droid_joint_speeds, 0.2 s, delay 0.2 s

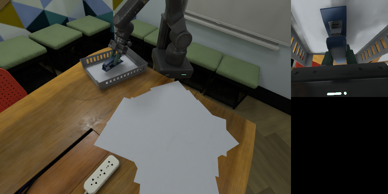R joints 85 32 105 58 26 -90, 149 -448 820, 41 -40 -82, 70 71 0, 27. Torso joints 368. Camera 930 -411 1370, -64 17 -74, 15 98 10

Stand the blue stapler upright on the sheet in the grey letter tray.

[0.02, 0.08, -0.01, 0.13, -0.02, -0.16, 1.00, 0.000]
